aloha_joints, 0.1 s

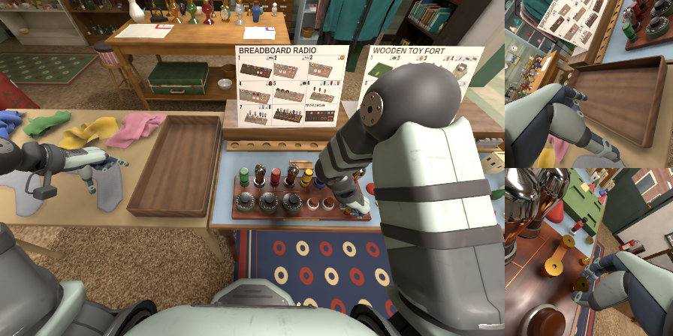R joints 127 -7 4 118 35 -20 102, 392 -306 811, 1 0 -100, -24 -97 0, 21, tips 13 22 105, 20 57 105, 6 56 105, -8 34 55. L joints 151 10 -58 117 -62 -18 -54, 402 387 975, 0 0 -100, -86 50 0, 61, tips 12 11 103, 13 -89 104, 5 -36 62, -9 -34 55. Torso joints 671. Base. Camera 126 9 1397, 59 1 -80, 2 -100 1
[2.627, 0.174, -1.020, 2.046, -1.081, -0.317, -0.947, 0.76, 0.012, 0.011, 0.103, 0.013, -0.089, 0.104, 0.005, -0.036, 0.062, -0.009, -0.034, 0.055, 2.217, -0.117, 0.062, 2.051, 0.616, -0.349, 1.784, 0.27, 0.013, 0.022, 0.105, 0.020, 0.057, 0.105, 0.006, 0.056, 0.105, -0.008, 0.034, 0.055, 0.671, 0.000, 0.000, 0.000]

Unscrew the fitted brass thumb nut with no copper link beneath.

[2.627, 0.173, -1.020, 2.047, -1.081, -0.317, -0.947, 0.76, 0.012, 0.011, 0.103, 0.013, -0.090, 0.104, 0.005, -0.036, 0.062, -0.009, -0.034, 0.055, 2.219, -0.120, 0.061, 2.058, 0.614, -0.335, 1.775, 0.05, 0.014, 0.038, 0.100, 0.019, 0.051, 0.104, 0.005, 0.050, 0.103, -0.008, 0.034, 0.052, 0.671, 0.000, 0.000, 0.000]
